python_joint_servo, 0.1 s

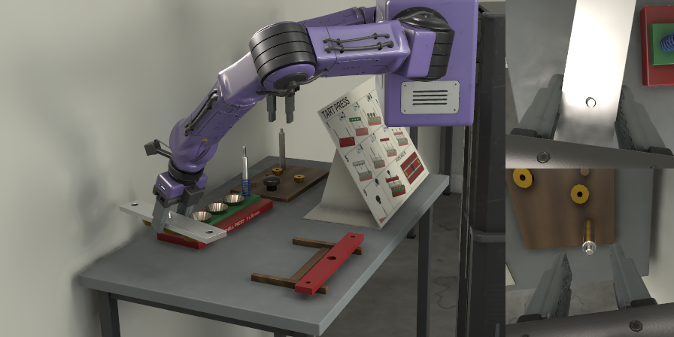R joints 114 103 53 117 50 96 -83, 365 -469 159, 0 0 -100, 94 -33 0, 40. L joints 100 40 48 98 74 33 13, 561 152 104, 33 -30 -89, -66 -75 0, 52. Torso joints 828. Base. Camera 234 1738 723, 9 -95 -30, -100 -8 -4
right.servo_j([1.990, 1.794, 0.923, 2.034, 0.875, 1.673, -1.456])
right.gripper.move(0.040)
left.servo_j([1.751, 0.697, 0.837, 1.710, 1.293, 0.574, 0.228])
left.gripper.move(0.052)
torso.move(0.828)
base.move(0.000, 0.000, 0.000)

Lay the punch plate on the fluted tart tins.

right.servo_j([1.986, 1.798, 0.922, 2.035, 0.874, 1.667, -1.455])
left.servo_j([1.830, 0.748, 0.881, 1.745, 1.533, 0.662, -0.203])
left.gripper.move(0.041)
torso.move(0.829)
